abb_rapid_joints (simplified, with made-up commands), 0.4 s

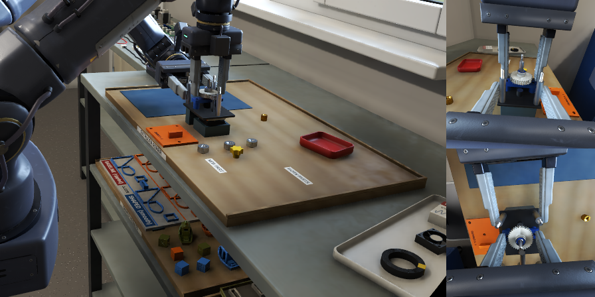R joints -21 58 28 65 -39 79 -37, 510 80 98, 0 0 -100, 100 1 0, 48. L joints 21 51 3 87 56 80 41, 510 116 81, 0 -99 -13, -100 0 0, 65. Torso joints 409. Camera 37 -844 405, 45 80 -39, 88 -46 8
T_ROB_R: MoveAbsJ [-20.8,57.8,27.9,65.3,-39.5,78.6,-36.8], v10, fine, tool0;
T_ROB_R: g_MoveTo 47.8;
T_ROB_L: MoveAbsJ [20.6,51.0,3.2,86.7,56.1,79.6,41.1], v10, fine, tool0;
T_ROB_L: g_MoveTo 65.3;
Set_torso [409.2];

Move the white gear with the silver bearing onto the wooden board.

T_ROB_R: MoveAbsJ [-20.8,58.1,27.8,65.3,-39.5,78.4,-36.8], v10, fine, tool0;
T_ROB_R: g_MoveTo 7.8;
T_ROB_L: MoveAbsJ [20.6,51.0,3.1,86.7,56.0,79.4,40.9], v10, fine, tool0;
T_ROB_L: g_MoveTo 55.4;
